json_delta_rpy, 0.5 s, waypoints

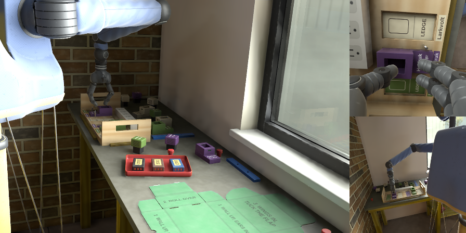R 703 139 958, 0 2 -100, -81 58 1, 33, tips 0 -29 177, 15 27 179, -15 27 178. Base. Camera -875 -1302 1518, 82 50 -28, 53 -84 6

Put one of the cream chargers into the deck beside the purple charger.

{"arm": {"position": {"x": 74.3, "y": -47.2, "z": 20.5}, "grip": 0.55, "thumb": {"thumb_x": 0.0, "thumb_y": -25.1, "thumb_z": 0.0}, "index": {"index_x": 0.0, "index_y": 26.0, "index_z": 0.0}, "middle": {"middle_x": 0.0, "middle_y": 26.1, "middle_z": 0.3}}}
